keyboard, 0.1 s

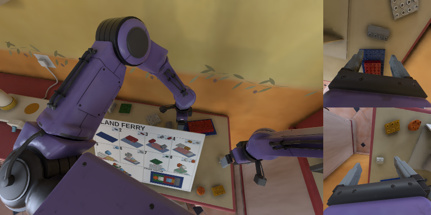R 301 626 162, 0 100 0, -99 0 -12, 94. L 94 672 376, 2 100 0, 6 0 100, 76. Base. Camera 739, 0 82 57, 100 0 0

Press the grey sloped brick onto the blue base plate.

L> a13 f3 e1
